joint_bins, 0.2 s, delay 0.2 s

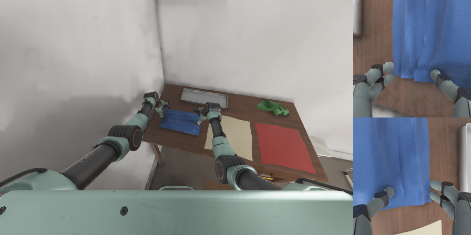R joints 22 -5 70 5 -70 11, 626 -152 842, 38 18 -91, 92 -22 34, 64, tips 0 -42 146, 12 40 147, -12 40 147. L joints 45 -9 33 11 -61 -14, 676 79 840, 25 -29 -92, -92 21 -32, 65, tips 0 42 146, 12 -40 147, -12 -40 147. Torso joints 807. Base. Head 0 55. Camera 127 0 1558, 57 0 -82, 0 -100 0

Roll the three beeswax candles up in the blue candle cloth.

124 129 142 129 118 128 161 128 128 128 128 128 128 128 128 128 125 128 141 127 116 128 161 128 128 128 128 128 128 128 128 128 128 128 128 128 128 128
